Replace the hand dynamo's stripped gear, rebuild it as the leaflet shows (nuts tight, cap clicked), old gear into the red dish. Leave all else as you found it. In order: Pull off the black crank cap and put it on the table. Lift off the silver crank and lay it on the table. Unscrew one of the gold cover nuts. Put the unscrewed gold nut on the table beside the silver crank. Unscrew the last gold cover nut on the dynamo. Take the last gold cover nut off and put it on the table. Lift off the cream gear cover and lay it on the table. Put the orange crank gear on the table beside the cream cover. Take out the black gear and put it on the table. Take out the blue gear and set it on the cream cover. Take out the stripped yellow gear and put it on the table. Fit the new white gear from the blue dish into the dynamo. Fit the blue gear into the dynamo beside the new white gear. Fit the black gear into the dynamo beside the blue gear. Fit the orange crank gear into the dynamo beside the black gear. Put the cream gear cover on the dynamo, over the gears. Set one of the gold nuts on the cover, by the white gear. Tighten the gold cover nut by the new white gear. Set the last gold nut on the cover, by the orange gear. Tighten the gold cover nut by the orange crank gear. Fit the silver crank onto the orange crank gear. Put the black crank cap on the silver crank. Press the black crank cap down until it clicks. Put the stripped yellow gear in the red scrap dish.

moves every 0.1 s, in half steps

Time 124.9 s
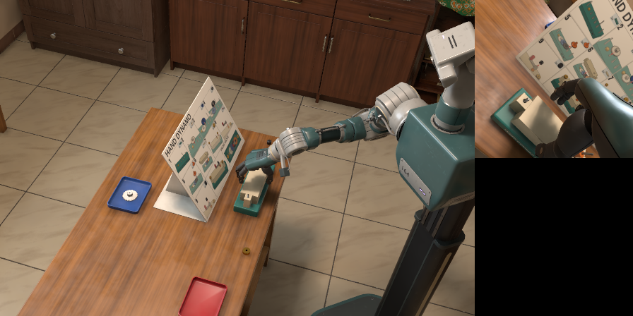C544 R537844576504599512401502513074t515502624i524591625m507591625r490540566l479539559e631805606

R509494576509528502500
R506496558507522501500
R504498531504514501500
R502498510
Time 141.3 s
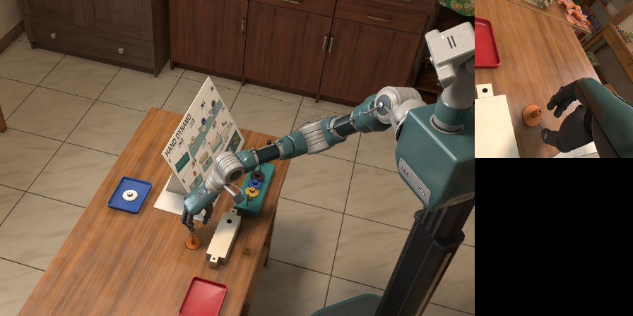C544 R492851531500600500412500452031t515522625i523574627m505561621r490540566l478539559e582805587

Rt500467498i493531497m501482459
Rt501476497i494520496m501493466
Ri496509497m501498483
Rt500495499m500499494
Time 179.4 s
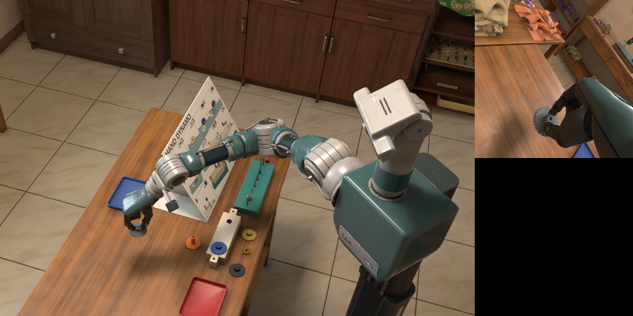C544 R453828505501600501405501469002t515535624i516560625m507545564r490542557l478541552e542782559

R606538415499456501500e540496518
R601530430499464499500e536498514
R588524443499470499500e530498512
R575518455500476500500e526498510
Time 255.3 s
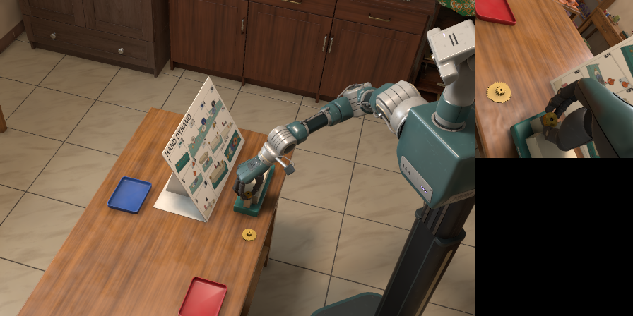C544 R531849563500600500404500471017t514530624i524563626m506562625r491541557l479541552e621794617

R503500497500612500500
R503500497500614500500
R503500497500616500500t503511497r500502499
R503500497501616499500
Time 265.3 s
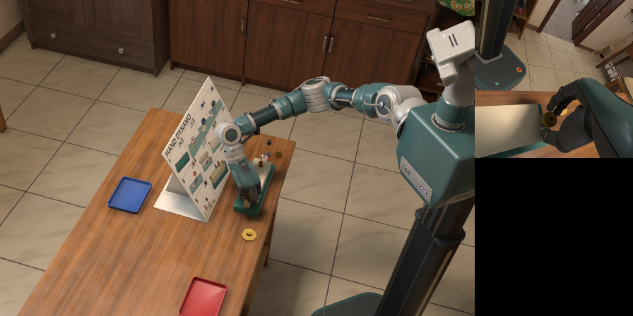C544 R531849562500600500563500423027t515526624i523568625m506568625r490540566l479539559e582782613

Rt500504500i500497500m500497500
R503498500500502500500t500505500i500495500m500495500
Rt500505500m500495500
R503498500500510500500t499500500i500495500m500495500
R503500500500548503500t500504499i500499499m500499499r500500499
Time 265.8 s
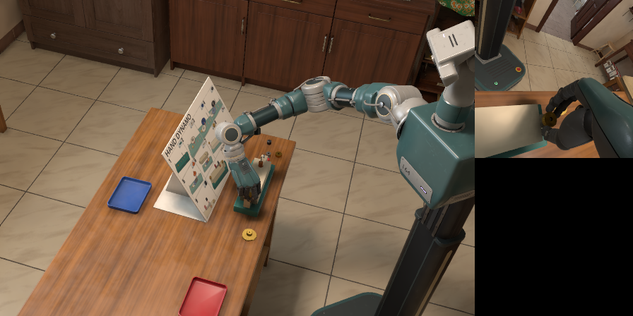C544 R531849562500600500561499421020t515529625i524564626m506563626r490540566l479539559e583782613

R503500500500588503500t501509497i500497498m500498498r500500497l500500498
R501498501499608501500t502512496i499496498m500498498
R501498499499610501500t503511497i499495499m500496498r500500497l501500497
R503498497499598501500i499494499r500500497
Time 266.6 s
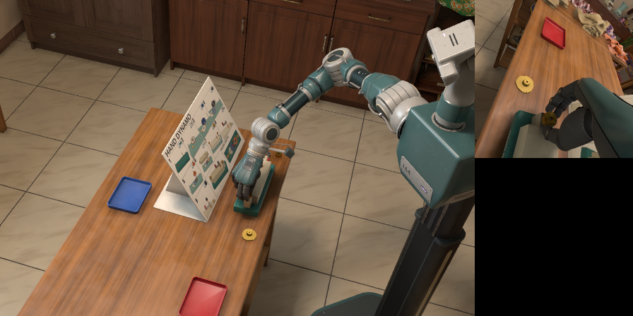C544 R531849563501600501442501418018t514530624i524563625m507562624r490540560l479540554e601767629

R504498496499572501500t503511497m499497499r500501497l500501498e585596478
R504498496499582501500
R504498496500594500500
R503498497501606501500t504511497r499501499l500501499
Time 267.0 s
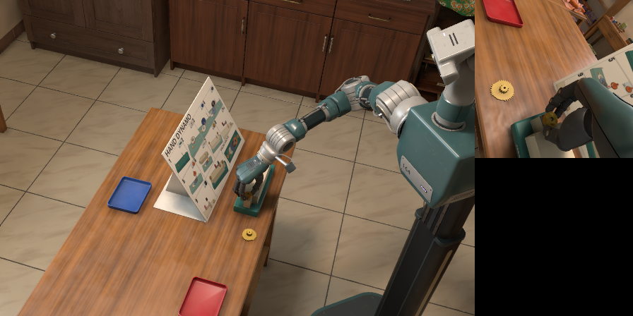C544 R531849563501600499411500455018t514530624i524563625m506563624r490540557l479541552e619790620

R503498497501612501500
R503498497501614501500
R503498497500616500500r500502499l500501499
R501498496500616500500e472576354
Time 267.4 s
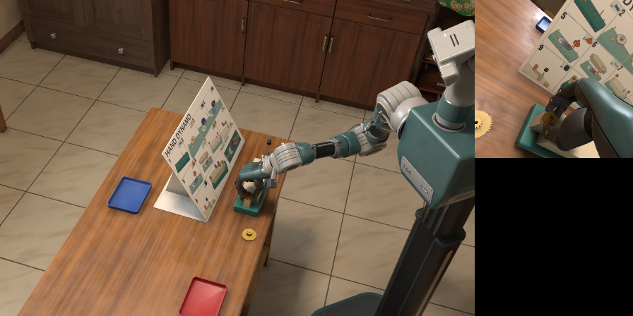C544 R531849563500600499405500532018t515531624i524564625m506563625r490541557l478541552e626815592

R501498496500616500500
R501498496501590499500
R501498496501546499500
R503498497501514499500
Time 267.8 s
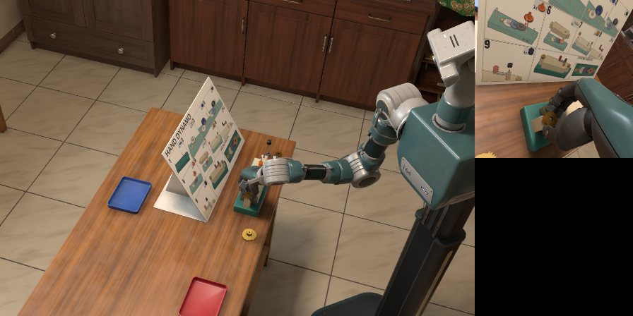C544 R531849563500600499450501587018t515531624i524564625m506563624r490543556l478542551e619823571

hold
hold
R503498497500498500500t501505499i499497499m500499500
R501498499500490500500t499500500i500499500m500501500
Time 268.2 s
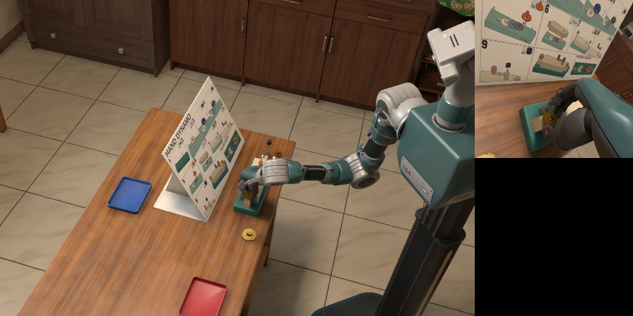C544 R531849563500600499451501587018t516530624i524564625m506563625r490543556l478542551e619823570

R501498499500452500500t500499500i500501500e521486560
R501498499501412499500t500499500i500502500m500502500
R503500500501390499500t500498500i500503500m500502500
R501500499500384500500e524424648
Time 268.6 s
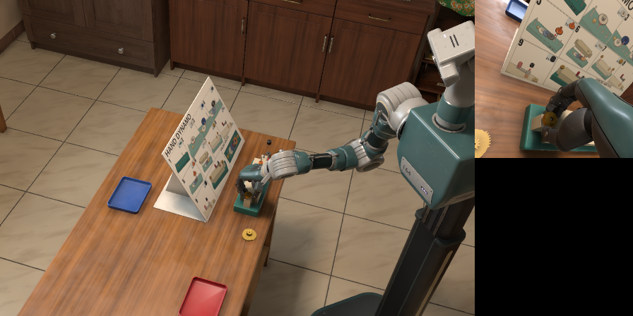C544 R531849563501600500414501551022t515528624i524566625m506565625r490543556l478542551e625817588

R500498497500384500500i500501500
R500498497499384499500r500499502l500499501
R501498496499388499500m500501500r500500504l501497503
R501498496497394500500t500499500r500499503l500499503
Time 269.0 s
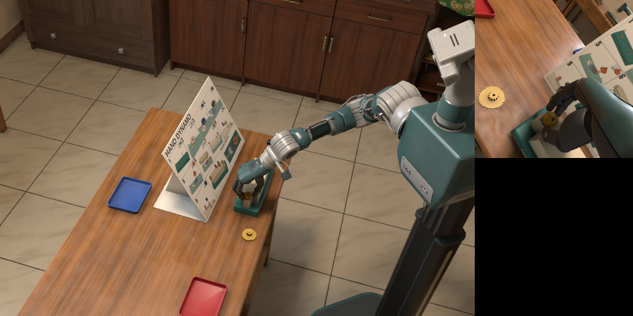C544 R531850563501600501404501471024t515527624i524567625m506566625r490542558l478541552e621794617

R500496497497406500500r500498506l501499505
R500496500500420500500m501501500r500498505l500499504
R499498501500428500500r500499505l500500503e417404522
R499500501500428500500r500500502l500500502
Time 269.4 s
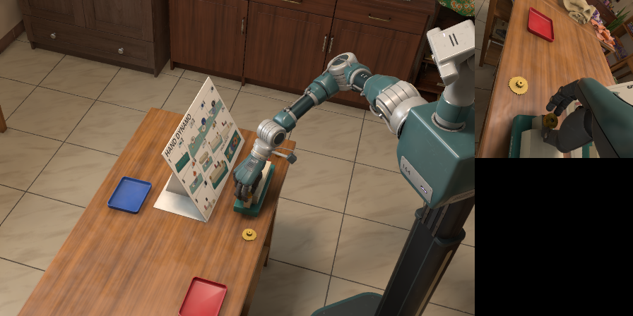C544 R531849562501600501439501421026t515526624i524567625m506567625r490540564l478540557e603768629

R499498501500426500500r500500502
R501496501500424500500
R504498498499414499500l501500501
R504498498500400497500
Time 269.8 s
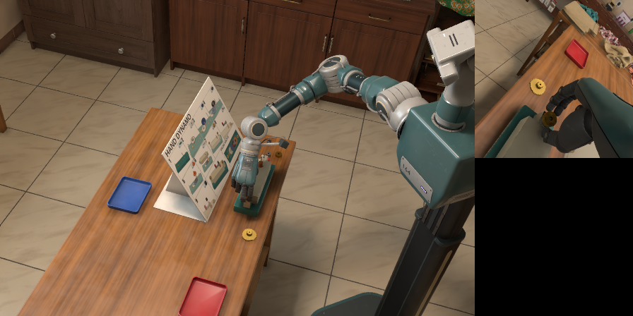C544 R531849563500600500482500402026t515526624i524567625m507567625r490540566l478540558e596772625

R503498497501390499500
R503498497501386499500l500499501
R503498497501414499500
R503498500500458500500
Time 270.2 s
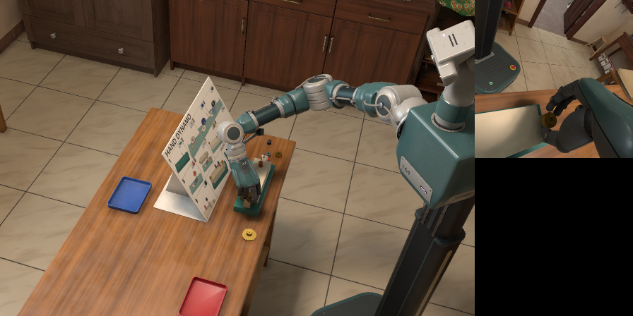C544 R530849562500600499560499420026t515526624i524567625m507567625r490540566l479539560e583781614

hold
hold
R503500500503500500500
hold
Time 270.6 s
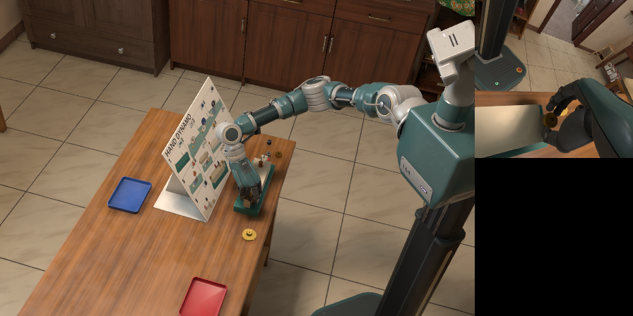C544 R531849562500600499564499423026t515526624i524567625m507567625r490540566l479539560e583782613

Rt500503500i500496500m500498500
R501498499500502500500t500504500i500495500m500496500
Rt500504500i500495500
R503498500500504500500t500499500i500496500m500496500
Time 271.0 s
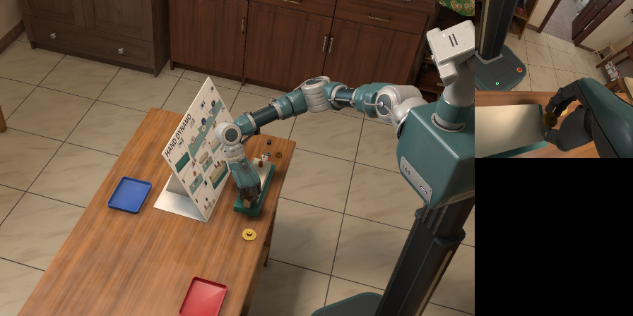C544 R531849562500600500563500423020t515529624i524564626m507564625r490540566l479539560e582782613

R503498500500512500500t500502499i499498499m499500500
R503500500499548501500t500507498i499496498m500499499r500500498l500501498
R500500500500586503500t501512497i499495498m500497498r500500497l501500497
R503498500500604503500t501509498m500497499l501501497
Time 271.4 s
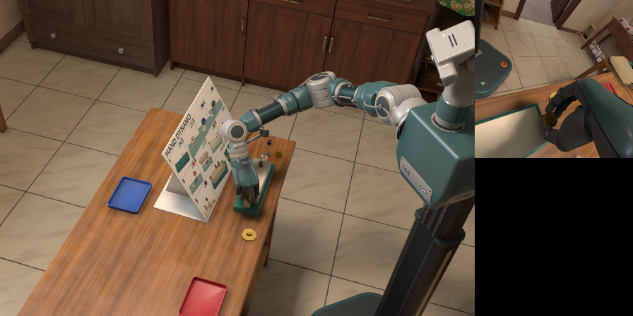C544 R531849562500600500535500406018t514530624i524563625m506563624r490540564l479539558e589779618

R501498499499604501500t502507499i499495499r500500497l501501497
R500498497499596501500r500500497
R499498499499588501500t503509498i499494499m500496499r500500497l500500498
R501498499499580501500i499494498r500500497l500500498
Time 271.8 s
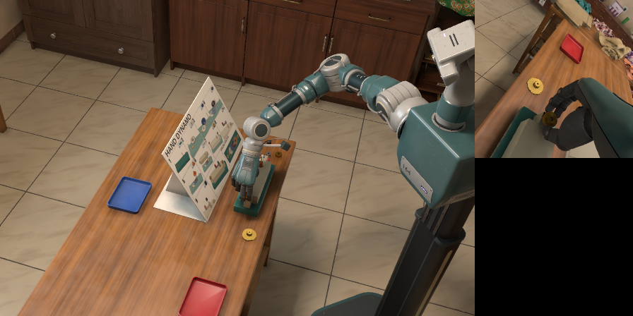C544 R531849563501600500466501406018t515530624i524563626m506563625r490540561l479540555e598768628

R503500494499572501500l500500498e527486514
R504500493497568500500i498493498r500501497l500501498e562556498
R504498496497572500500t502510497i498495498l500501498e591606478
R503500497499582501500
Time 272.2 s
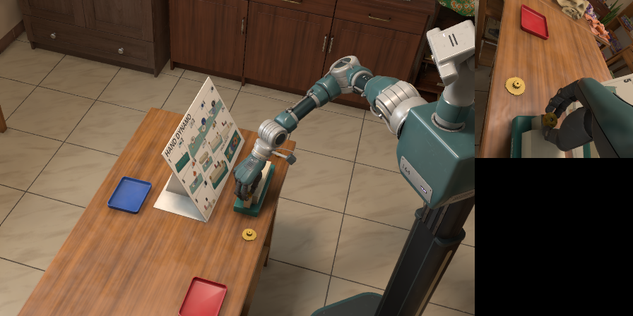C544 R531849563501600499424500435018t514530624i524562625m506562625r490541558l478541552e609776628

R503500497501592501500t503511497i499495499r500501499l500501498
R503500497500600500500
R503500497500606500500
R503500497500610500500t503509498r499501499
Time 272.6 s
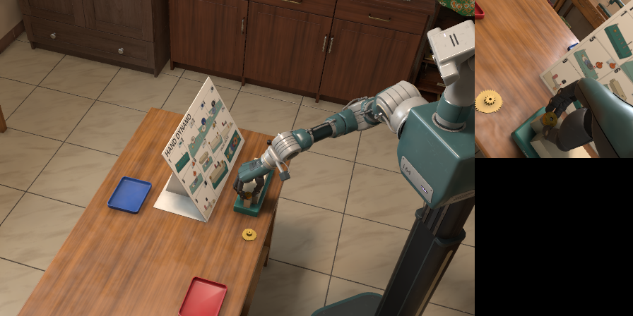C544 R531849563500600499401500489018t515530624i524563626m506563625r490542557l478542551e625803609

R503500497500610500500
R503500497500610500500e480578362
R503500497500602497500
R501500496500566497500
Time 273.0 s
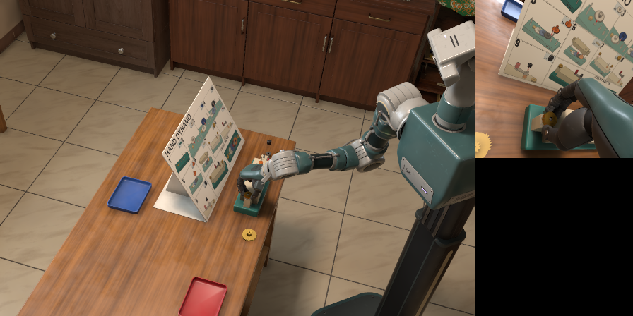C544 R531849563500600498427501569018t516530624i524563626m506562625r490542556l478542550e623820581

hold
hold
hold
R503498497503498500500t501508498i499496499m500498499r500501500
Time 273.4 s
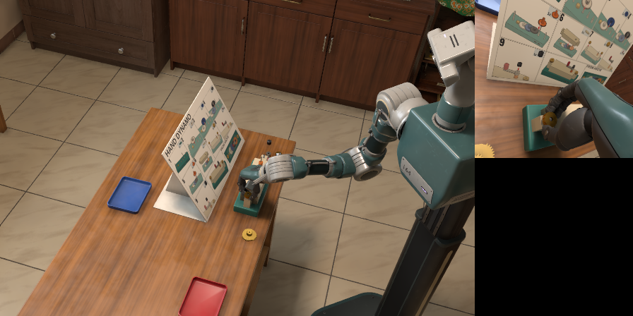C544 R531849563500600499435501576018t516530624i524563626m506562625r490542556l478542550e621821577

R503498497503492500500t500503500i500498500m500499500r500501500
R503500497503460500500t500499500i500501500m500501500r500499500
R501500499501428499500t500498500i500501500m500501500r500499500e525462594
R503500500500410500500t500498500i500502500m500502500
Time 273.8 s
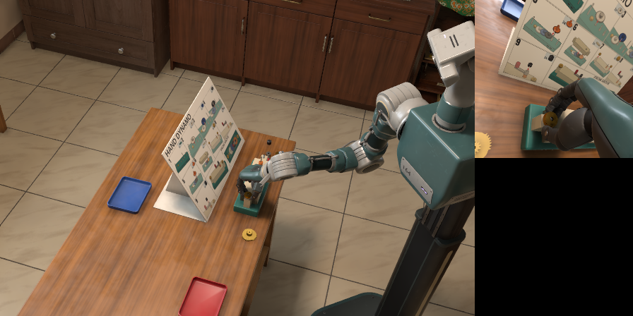C544 R531850563500600501422500563020t516529624i524564626m506564625r490542556l478542550e624818587

R501498499500406500500t500498500i500502500m500502500
R501498496500406500500t500498500
R500498497499406499500t500499500i500503500r500500501l500499501
R500498497499406499500i500502499m500501500r500498503l501497503
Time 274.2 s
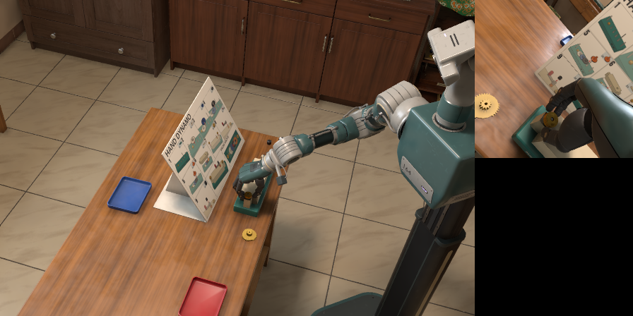C544 R531850563501600501400501492025t516526624i524567626m506566625r490542556l478542551e624802611

R500496497499406499500i500501499m500501500r500499506l500499504
R500498497499412499500l500499503
R499498499500418500500r500500503l500499505
R497498500499442501500r500500502l501499504
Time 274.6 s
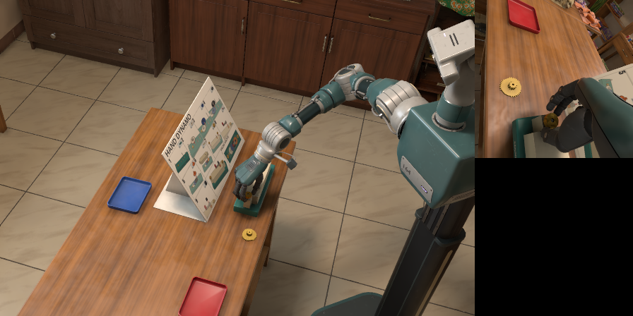C544 R531850562501600501425501434026t516526624i524568625m506567625r490541562l478539555e608775628

R499496501499474501500r500500502l501500504
Rt499500500r500500502l501500502
Rr500500502
Rr500500502
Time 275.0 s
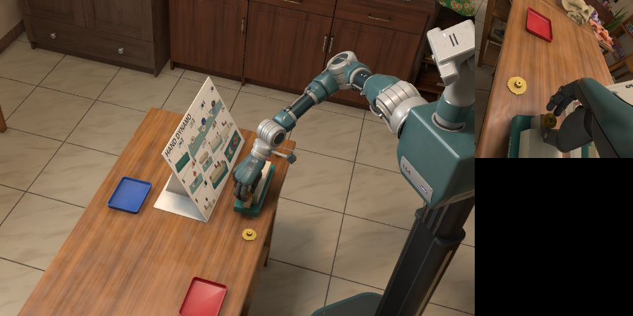C544 R531849563500600500433500426027t515526624i524568625m506567625r490540564l479539559e604769629

hold
Rt500504500i500497500m500497500
R503500500t500505500i500496500m500495500
R506500500500502500500t500501500i500496500
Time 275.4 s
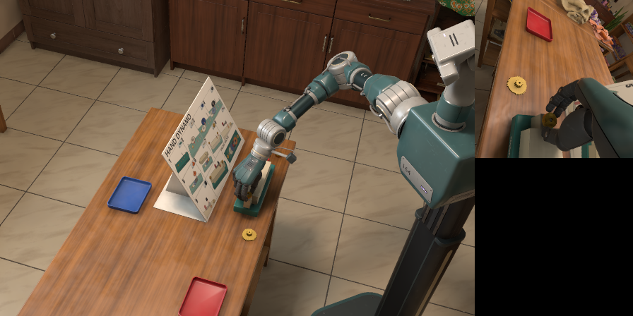C544 R531849563500600500433500426023t515528625i524565625m506564625r490540566l479539559e604769629

Ri500496500m500496500
R503498497500506500500t500504499i499500500m500499499
R503500497500520500500t501509498i499498499m500497498r500500498l500501499
R504500498500532500500t501510498i499498499m500497498r500500497l500500497
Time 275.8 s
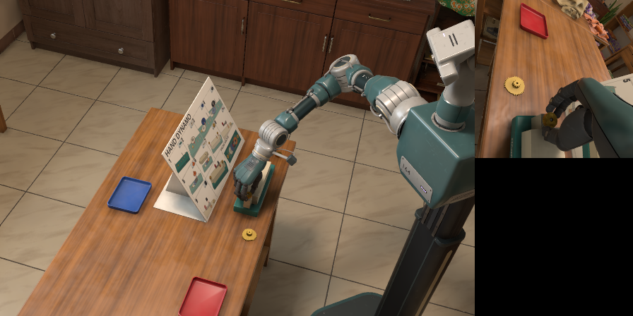C544 R531850563500600500426500433019t514529624i523563625m506563625r490541565l479539559e606771629

R504498498500540500500t501508498
R503498500500540500500t502508498m500496499r500500497l501500497
R501498499500540503500t503509498i500496499m500494498r500500497
R501498499500540503500t503510498l501501498
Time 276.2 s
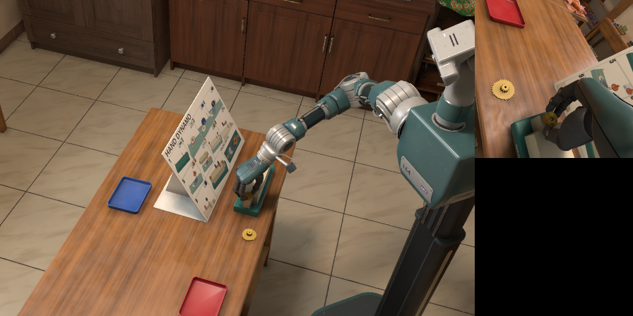C544 R531849563500600500412500453018t514530624i524564625m507563625r490540561l479539555e616784624

R504498498500542500500t503508498r500500497l500501498
R503500497500540500500t503510497i499496499m499494498l500500498
R503500497500540500500t502509498r500501497l500500498
R504498498500540500500t503510497i499495499l500501498
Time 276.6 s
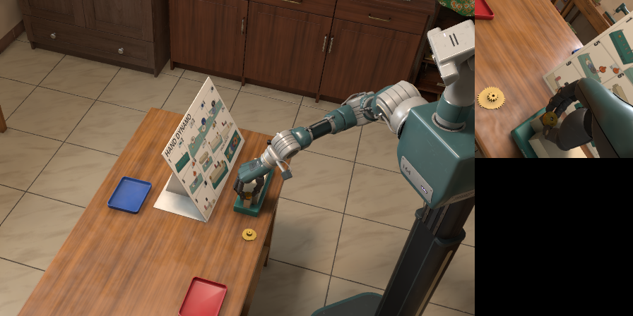C544 R531849563500600500401500485018t514531624i524564625m506563625r490541558l479540553e623797615

R503498500500540500500t503512496i499494498m500493497r500501498
R501500499501540501500r500501498
R503500497501540501500t502510497i499494498l500501499
R504498498500540500500t502508498i499496499m500495498r499501499
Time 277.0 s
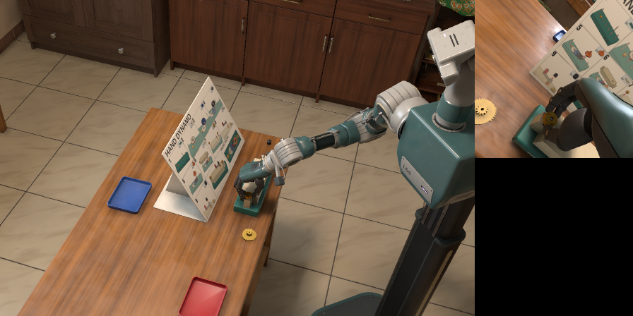C544 R531849563500600500401500514017t514531624i524563625m506563625r490542556l478541551e626806605

R504498498500540500500r499501499e500532456
R504498498500540500500t503510498i499495499m499494498
R503498500500540500500t503511497i498494498m499493497r500501500
R503500500500540500500t503512497i498493498
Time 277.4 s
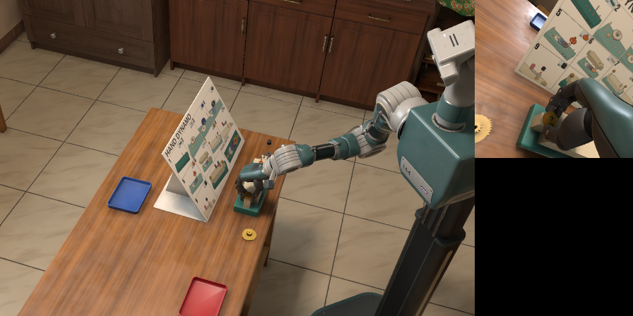C544 R531849563500600499409500542017t514531624i524564625m506563625r490543556l478542551e626813595

R503500500500540500500
R503498500500494500500m500493498
Rt504512497
R503498500
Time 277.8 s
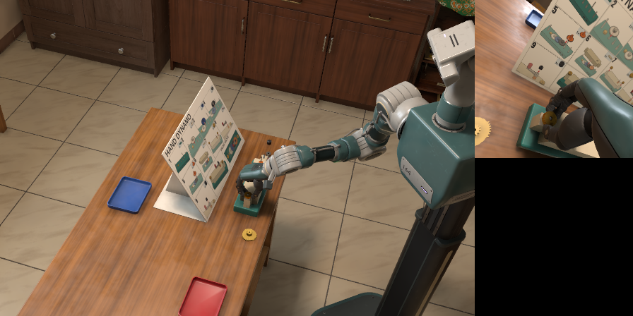C544 R531849563500600499410500543017t516531624i524564625m506562625r490543556l478542551e626814593

hold
hold
hold
R500498497500498500500t501509497i499494498m500496498
R500498497500490500500t500503499i500498499m500499499
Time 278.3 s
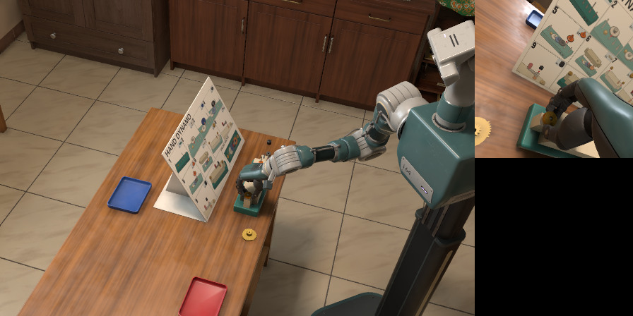C544 R531849563500600499409500542017t515531624i523564625m506562625r490543556l478542551e626814593

R500500497503456500500t500499500i500501500m500501500
R500498497503420500500i500502500m500501500e494428604
R501498499500402500500t500499500i500503500m500502500
R501498499499398499500t500498500i500503500m500502500
